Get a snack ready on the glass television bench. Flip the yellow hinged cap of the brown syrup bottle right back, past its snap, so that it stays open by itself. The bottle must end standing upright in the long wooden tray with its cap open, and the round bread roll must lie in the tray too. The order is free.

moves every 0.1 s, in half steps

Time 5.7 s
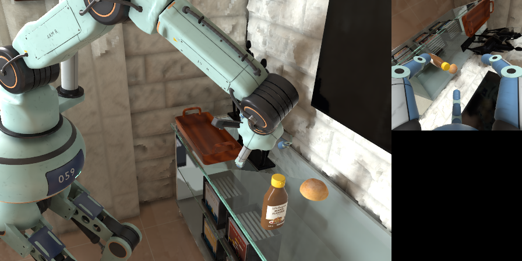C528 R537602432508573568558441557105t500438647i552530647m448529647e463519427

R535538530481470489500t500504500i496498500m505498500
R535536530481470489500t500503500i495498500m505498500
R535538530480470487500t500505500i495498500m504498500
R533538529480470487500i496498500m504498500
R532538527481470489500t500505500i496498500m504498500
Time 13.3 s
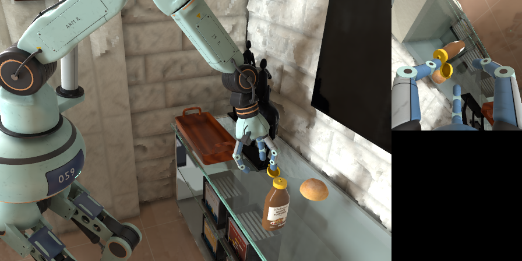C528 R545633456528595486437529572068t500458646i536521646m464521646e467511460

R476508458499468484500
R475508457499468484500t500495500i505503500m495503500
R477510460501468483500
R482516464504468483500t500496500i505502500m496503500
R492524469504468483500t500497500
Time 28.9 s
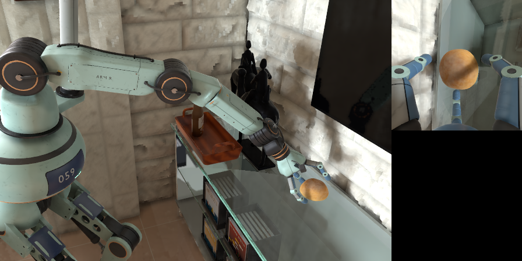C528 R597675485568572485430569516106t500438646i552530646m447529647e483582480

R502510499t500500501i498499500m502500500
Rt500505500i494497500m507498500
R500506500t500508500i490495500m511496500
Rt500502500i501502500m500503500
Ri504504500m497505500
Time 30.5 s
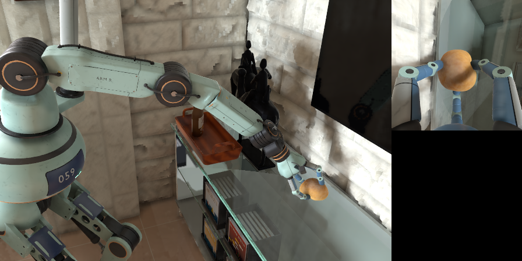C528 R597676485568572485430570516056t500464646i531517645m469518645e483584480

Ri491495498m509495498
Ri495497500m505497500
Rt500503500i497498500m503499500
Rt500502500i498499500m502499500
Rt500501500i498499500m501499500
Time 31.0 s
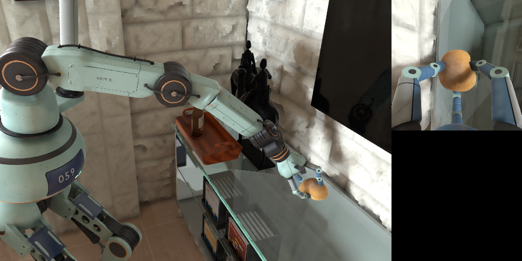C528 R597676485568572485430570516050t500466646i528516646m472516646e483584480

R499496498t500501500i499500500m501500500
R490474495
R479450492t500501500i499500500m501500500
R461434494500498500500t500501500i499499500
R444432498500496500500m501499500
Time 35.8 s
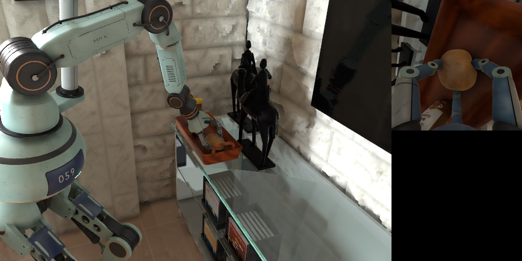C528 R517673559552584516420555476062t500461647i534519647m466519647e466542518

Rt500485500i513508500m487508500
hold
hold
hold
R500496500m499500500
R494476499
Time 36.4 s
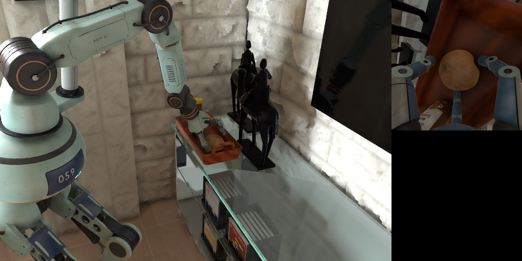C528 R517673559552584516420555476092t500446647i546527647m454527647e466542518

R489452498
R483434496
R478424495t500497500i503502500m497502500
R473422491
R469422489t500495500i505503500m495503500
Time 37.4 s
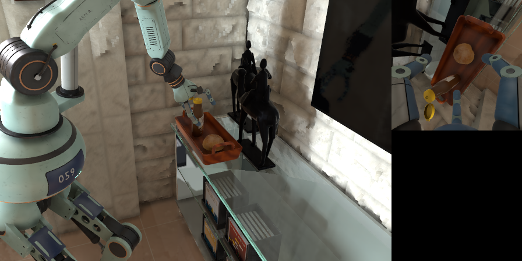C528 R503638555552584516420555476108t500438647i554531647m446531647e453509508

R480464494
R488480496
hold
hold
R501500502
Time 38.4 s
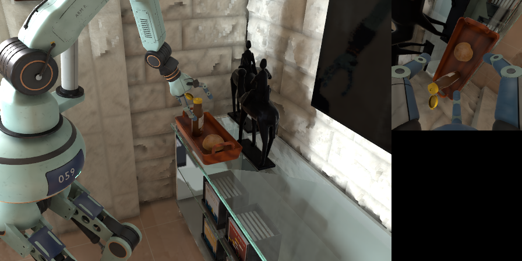C528 R500633554552584516420554476112t500437647i555532647m445532647e450505507

hold
hold
hold
hold
hold
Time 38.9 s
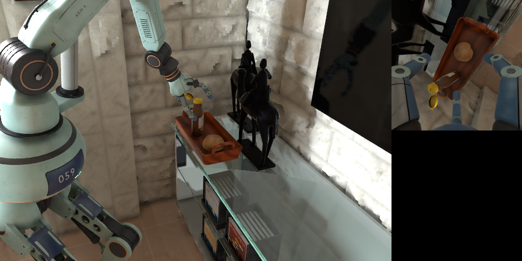C528 R500633554552584516420554476112t500437647i555532647m445532647e450505507

done
